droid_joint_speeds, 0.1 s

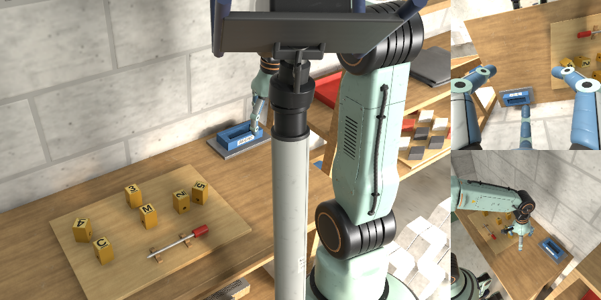R joints 12 -8 114 2 64 -64, 335 -71 257, -1 0 -100, 63 78 -1, 101, tips 0 -62 147, 49 28 147, -49 28 147. Torso joints 209. Base. Camera -377 557 904, 64 -45 -62, -56 -83 3

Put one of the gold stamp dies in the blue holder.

[-0.51, 0.25, 0.15, -0.10, -0.41, 1.77, 0.41, 0.000, 0.025, 0.000, -0.029, -0.018, 0.000, 0.029, -0.018, 0.000, 0.000, 0.000, 0.000, 0.00]
